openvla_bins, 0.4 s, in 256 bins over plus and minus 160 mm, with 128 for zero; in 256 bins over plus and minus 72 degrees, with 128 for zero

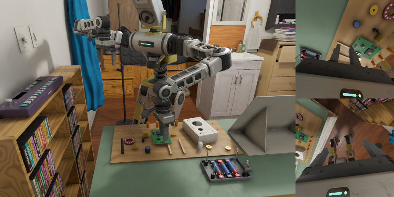R -234 -211 1091, 1 92 40, -78 -25 58, 110. L 69 157 817, 7 91 41, -33 -37 87, 28. Base. Camera 569, 0 -92 -40

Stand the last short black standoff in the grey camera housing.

128 128 128 128 128 128 255 69 122 180 129 99 113 65 128 128 128
